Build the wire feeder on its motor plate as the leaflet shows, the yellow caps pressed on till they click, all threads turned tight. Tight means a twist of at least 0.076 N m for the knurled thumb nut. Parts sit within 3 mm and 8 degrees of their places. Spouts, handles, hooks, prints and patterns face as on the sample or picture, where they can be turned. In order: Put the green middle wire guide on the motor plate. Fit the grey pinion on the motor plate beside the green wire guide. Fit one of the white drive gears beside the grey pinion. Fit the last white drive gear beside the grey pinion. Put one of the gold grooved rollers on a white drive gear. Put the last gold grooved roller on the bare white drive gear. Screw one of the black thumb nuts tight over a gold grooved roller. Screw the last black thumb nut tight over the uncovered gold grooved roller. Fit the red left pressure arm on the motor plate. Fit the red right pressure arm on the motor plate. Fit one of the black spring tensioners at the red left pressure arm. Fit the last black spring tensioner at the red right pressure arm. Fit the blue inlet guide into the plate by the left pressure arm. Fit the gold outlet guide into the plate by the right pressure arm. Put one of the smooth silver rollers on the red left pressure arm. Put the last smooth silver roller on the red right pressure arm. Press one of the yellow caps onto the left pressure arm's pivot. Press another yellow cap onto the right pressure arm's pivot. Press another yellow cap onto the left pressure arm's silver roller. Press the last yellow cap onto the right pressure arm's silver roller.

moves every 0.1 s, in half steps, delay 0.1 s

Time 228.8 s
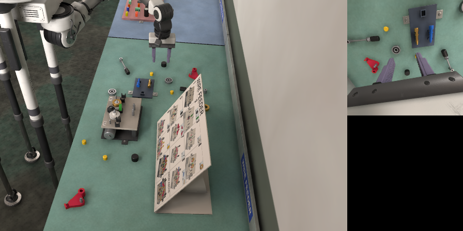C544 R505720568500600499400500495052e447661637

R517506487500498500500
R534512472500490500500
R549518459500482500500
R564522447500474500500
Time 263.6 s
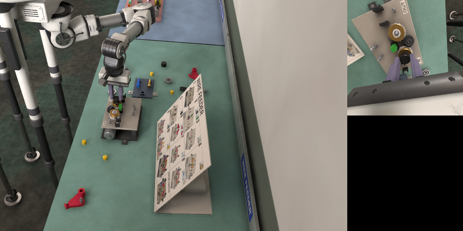C544 R463725509500600500406500534024e485680595

R498502501502614499500e499486502
R498502501502612499500
R498502501502614501500e501502498
R498502501502614501500e500494500
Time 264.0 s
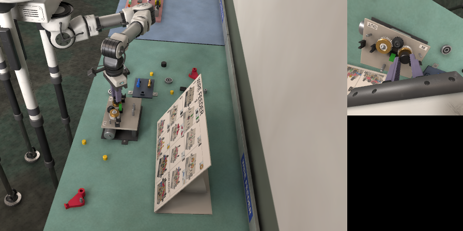C544 R463725509501600500462500592024e485679595

R498502501502614501500
R498502501502614501500e501506498
R498502501502614501500e499490496
R498502501504612501500
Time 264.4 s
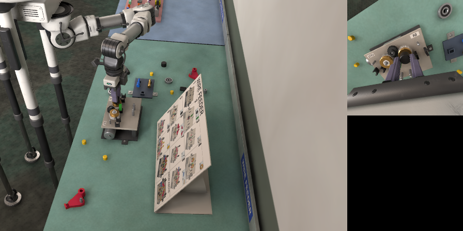C544 R463725509501600499533500594024e485679595

R498502501504612501500
R498502501504614501500
R498502501502614499500
R498502501502606499500
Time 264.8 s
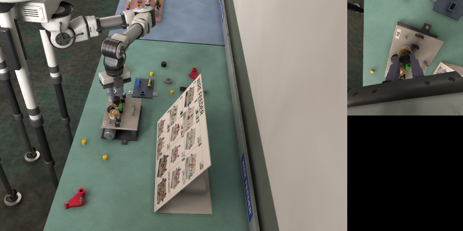C544 R463725509500600500595500530024e486683594

R498502501502568499500
hold
hold
hold
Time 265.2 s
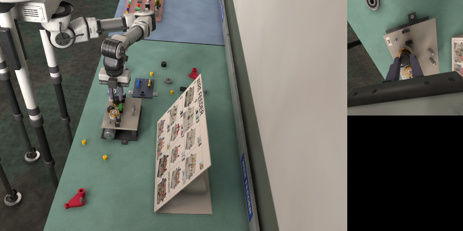C544 R463725509500600500599500490024e486685593

R500500500500500500500
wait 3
R500500500500494500510e499488502
R498502501500484500506e495466505
R498502501500448500500e493450510
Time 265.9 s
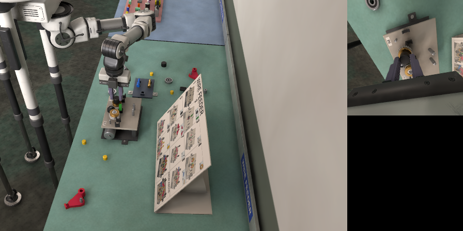C544 R463725509500600500600500491024e486684594

R501502502500410500500
R501502502499390498500
R500500500499386498500
R500498500500388500500
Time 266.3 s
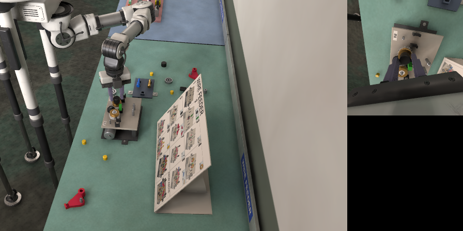C544 R463726509501600500584499554030e484673596

R500500500500388500500
R500500500498386499500
R500500500498386499500e493478504
R500500500500386500500
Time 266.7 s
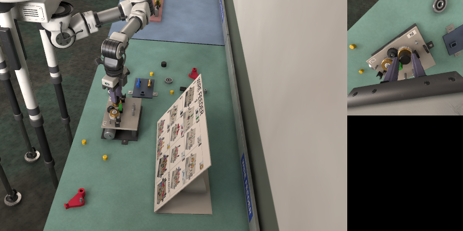C544 R463726509501600501527499596030e483668596

R500500500500388500500
R500498500499388498500e490468501
R500498500498388499500
R500500500498386499500
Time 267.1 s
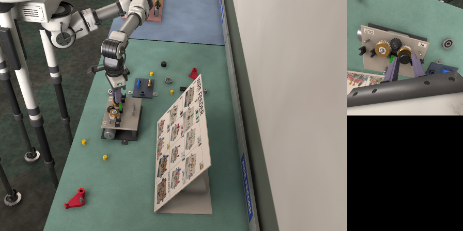C544 R463726509501600501448500585030e481662596

R500500500498386501500e492478500
R500500500498386501500e504512501
R500500500499388498500e504508501
R500502500499388498500e498492499
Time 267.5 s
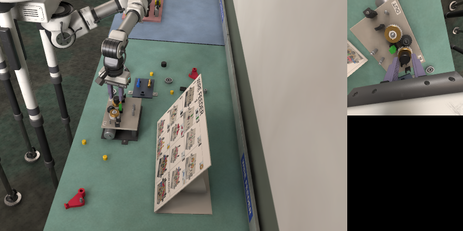C544 R462726509500600500400500508030e480659596

R500500500499386498500e500500500
R500500500498386501500
R499500498498388501500e502506499
R500500500499388498500e502502499
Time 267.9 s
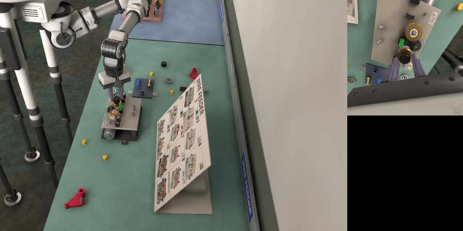C544 R462726509500600501420501440030e479658596

R500500500499386498500e504508499
R500500500499386498500e501502498
R500500500498388501500e498498501
R500500500498388501500e500504500
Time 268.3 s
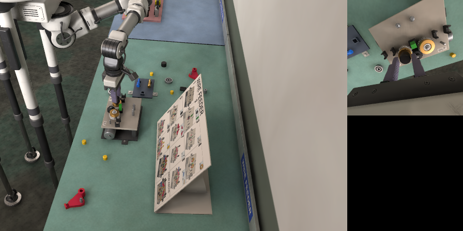C544 R462726509501600501490501401030e480659596

R500500500499386498500e498492501
R500500500499386498500
R500500500500394500500
R500500500500434500500
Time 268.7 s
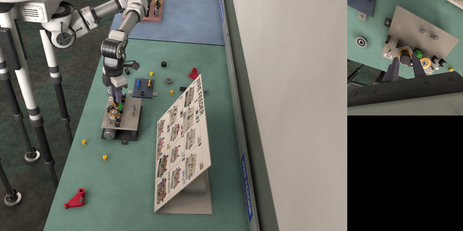C544 R462726509501600501573500432030e478654596

R500500500500474500500
hold
hold
R500500500500506500490
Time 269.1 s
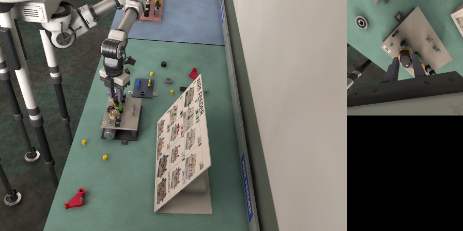C544 R462726509500600501586500449030e477652596

R500500500500516500500
R500500500500552500500e511528503
R500500500500590500500
R500502500501610502500
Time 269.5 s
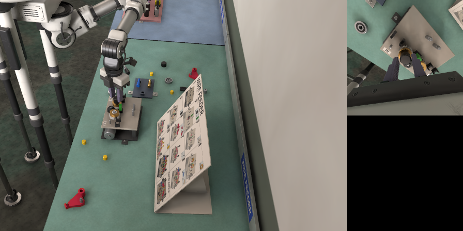C544 R462726509501600500569500428028e479657596

R500500500502612501500
R500500500502612499500
R500500500502612499494e514544498
R500500500502614501500
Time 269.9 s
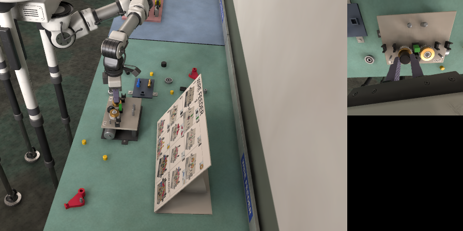C544 R463726509501600500505500400024e481663596

R500502500502614501500
R500502500502612501500
R500502500502612501500
R500502500502614499500
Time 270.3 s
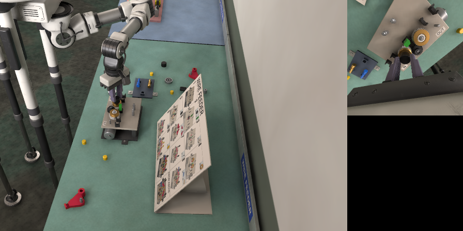C544 R463726509500600500430500429024e483671596

R500502500502614499500e508534492
R500502500502612499500
R498502501502612499500
R498502501500614500500e498492499
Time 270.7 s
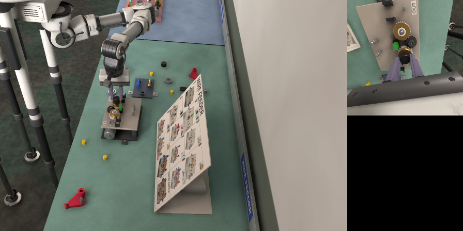C544 R463726509500600500401500514024e485679595

R498502501501614502500
R498502501502612501500
R498502501502612501500e501502498
R498502501502614501500e499488504
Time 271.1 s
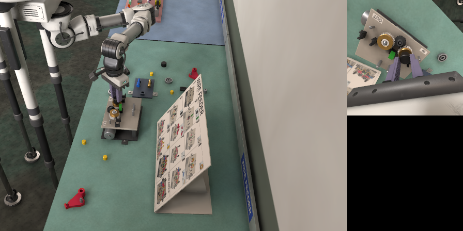C544 R463726509501600500435500576024e485679595

R498502501502614501500
R498502501502612501500e502508499
R498502501502612501500e499490496
R499502502504614501500
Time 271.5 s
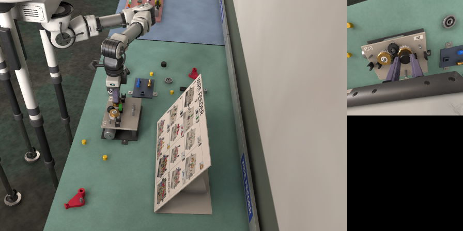C544 R463726509501600499522500598024e485678595

R499502502504614501500
R499502502504612501500e501496496
R498502501502612501500e498482501
R498502501502614499500
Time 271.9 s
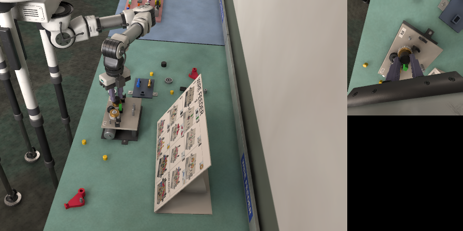C544 R463726509500600500587500550024e485678595

R499502502502606499500
R499502502502568499500
hold
R498502501502504499500
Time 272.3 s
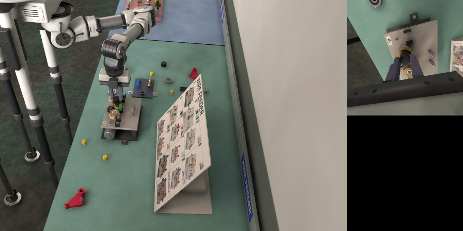C544 R463726509500600500600500493024e485681595

hold
R500500500500500500500
hold
hold
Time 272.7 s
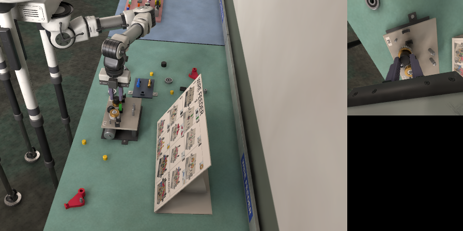C544 R463726509500600500600500491024e485681594

hold
R500500500500494500510
R499502502500484500506
R499502502499448498500
R499502502501410498500
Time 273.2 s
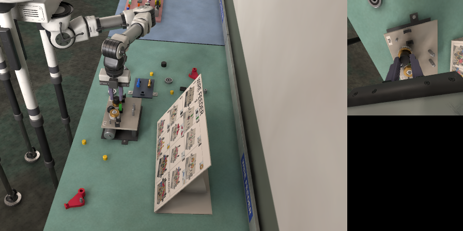C544 R463726509500600500600500508025e485680595

R500502500500390500500
R502500499500386500500
R500500500499386498500
R500498500499386498500
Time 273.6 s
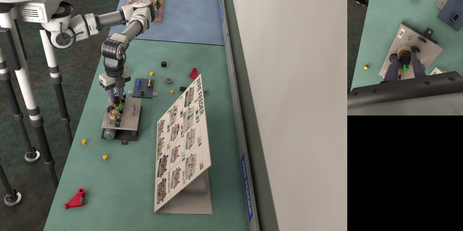C544 R463726509500600501570499571030e484675595

R500498500498388499500
R500500500498388499500
R500500500498386501500
R500500500498386501500
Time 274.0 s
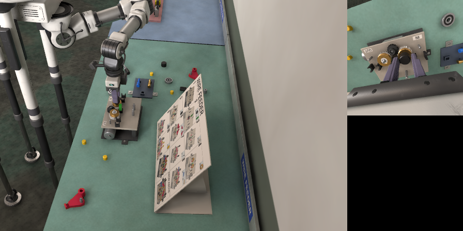C544 R462726509501600501485500599030e482665596

R500500500499388498500
R500500500499388498500
R500500500498386501500e494484500
R500500500498386501500e499500502
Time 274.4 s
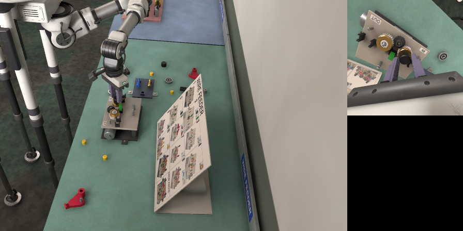C544 R462726509501600501417500556030e480659596

R500500500498388499500e498498501
R500500500499388498500e502506499
R500500500499386498500
R502500499498386501500e499498502
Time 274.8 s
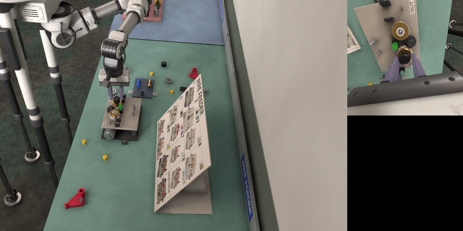C544 R462726509501600501401501487030e480659596

R500498500498388499500e501504504
R500500500499388498500e502502499
R500502500500386500500e501502498
R499500498498386501500e498494499
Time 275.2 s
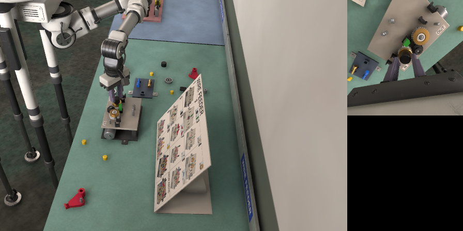C544 R463726509500600501452501412030e480659596

R500500500498388499500e502508501
R500500500499388498500e502504499
R500500500500386500500e502504499
R500500500500386500500e500500500
